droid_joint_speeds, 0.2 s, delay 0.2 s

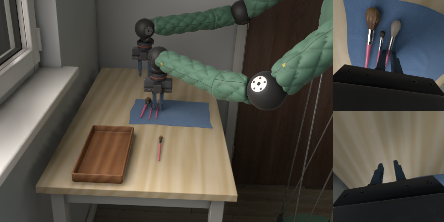R joints 27 50 -35 87 55 -87 -59, 755 -510 72, 0 1 -100, -98 20 0, 29. L joints 42 -5 -65 67 35 -91 138, 722 -260 18, 0 0 -100, -98 20 0, 14. Torso joints 884. Base. Camera 906 1175 677, -14 -90 -42, -99 14 3

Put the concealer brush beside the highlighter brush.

[0.00, 0.00, 0.00, 0.00, 0.00, 0.00, 0.00, 0.74, 0.01, 0.28, 0.05, 0.38, 0.11, -0.15, 0.01, 0.83, 0.000, 0.000, 0.000, 0.00]
